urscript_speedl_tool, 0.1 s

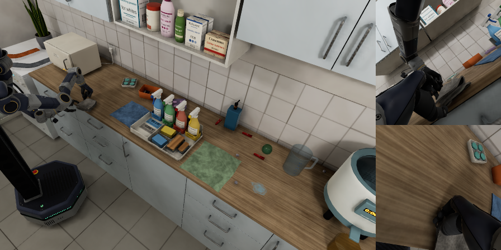R -718 1182 1450, -27 89 -36, 69 44 58, 0, tips 9 44 123, 19 46 124, 6 45 63, -10 43 56, -22 42 51. L -743 1163 1335, 53 61 59, -40 79 -46, 30, tips 15 -15 124, 15 -77 125, 6 -44 74, -10 -40 66, -21 -39 60. Base. Camera 1197, 5 70 72, 100 -7 0

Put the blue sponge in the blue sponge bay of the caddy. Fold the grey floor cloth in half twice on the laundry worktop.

speedl(in_tool([0.000, 0.000, 0.000, 0.00, 0.00, 0.00]), a=5) # right
rq_move(255) # right
set_thumb([0.000, 0.000, 0.000]) # right
set_index([0.000, 0.000, 0.000]) # right
set_middle([0.000, 0.000, 0.000]) # right
set_ring([0.000, 0.000, 0.000]) # right
set_little([0.000, 0.000, 0.000]) # right
speedl(in_tool([-0.053, 0.017, -0.028, 0.00, 0.00, 0.00]), a=5) # left
rq_move(177) # left
set_thumb([0.000, 0.000, 0.000]) # left
set_index([0.000, 0.000, 0.000]) # left
set_middle([0.000, 0.000, 0.000]) # left
set_ring([0.000, 0.000, 0.000]) # left
set_little([0.000, 0.000, 0.000]) # left
set_base([0.000, 0.000, 0.00])
